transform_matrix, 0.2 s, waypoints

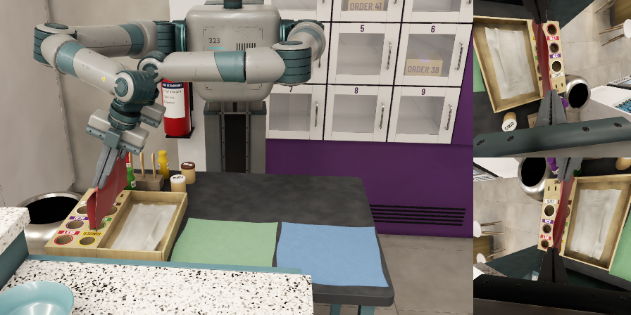R 667 -308 189, -3 -41 -91, 7 91 -41, 2. L 496 -294 189, -3 -41 -91, -6 -91 41, 2. Base. Camera 1724 40 731, -91 -2 -41, -2 100 -1
right matrix: -0.997 0.074 -0.034 0.667 0.082 0.908 -0.411 -0.308 0.000 -0.412 -0.911 0.189; gripper: 0.002
left matrix: 0.997 -0.065 -0.031 0.496 -0.072 -0.908 -0.413 -0.294 -0.001 0.414 -0.910 0.189; gripper: 0.002
base: 0.000 0.000 0.000

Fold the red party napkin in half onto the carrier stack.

right matrix: -0.997 0.073 -0.036 0.667 0.082 0.896 -0.436 -0.323 0.001 -0.437 -0.899 0.184; gripper: 0.000
left matrix: 0.997 -0.068 -0.033 0.495 -0.075 -0.901 -0.428 -0.309 0.000 0.429 -0.903 0.184; gripper: 0.000
